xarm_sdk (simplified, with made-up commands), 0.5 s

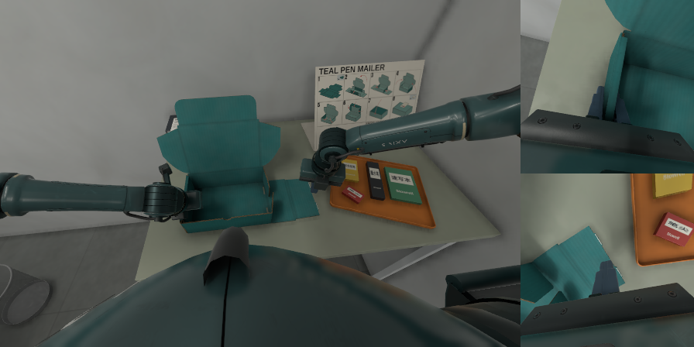R 439 -220 51, 15 -5 -99, -31 -95 0, 0. L 451 167 22, 50 -1 -87, 0 -100 1, 13. Base. Head -7 50. Camera 103 -10 547, 64 -8 -76, -12 -99 0
right.set_servo_cartesian([439.5, -219.9, 50.6, 179.8, -8.9, -18.3])
right.set_gripper_position(0)
left.set_servo_cartesian([451.1, 167.1, 22.4, 179.3, -30.1, 0.6])
left.set_gripper_position(104)
base.move(0.0, 0.0, 0.0)
head.move(-6.9, 49.8)

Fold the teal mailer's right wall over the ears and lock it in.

right.set_servo_cartesian([440.0, -244.5, 32.5, 179.5, -7.6, -21.4])
left.set_servo_cartesian([453.3, 169.6, 7.2, 179.9, -31.8, 0.6])
